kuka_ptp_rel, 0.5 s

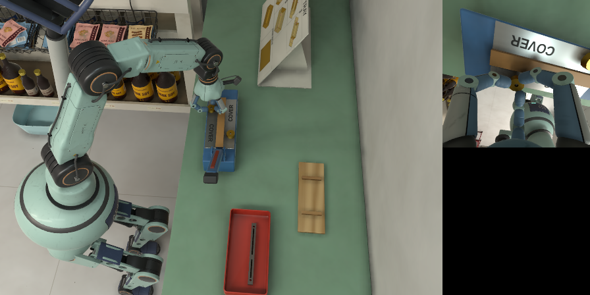R joints -37 11 102 -9 58 146, 360 266 80, 1 -1 -100, -24 -97 1, 22, tips 0 -18 132, 19 1 132, -12 15 132. Torso joints 144. Base. Camera 512 -677 1334, -7 53 -84, 100 8 -4

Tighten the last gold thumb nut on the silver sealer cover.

PTP_REL {A1 0.07, A2 0.10, A3 -0.18, A4 0.19, A5 0.13, A6 9.12}
GRIP(7.1)
SET_thumb({thumb_x 0.0, thumb_y 2.3, thumb_z -1.6})
SET_index({index_x -4.9, index_y 1.8, index_z -1.3})
SET_middle({middle_x 1.0, middle_y -5.6, middle_z -2.1})
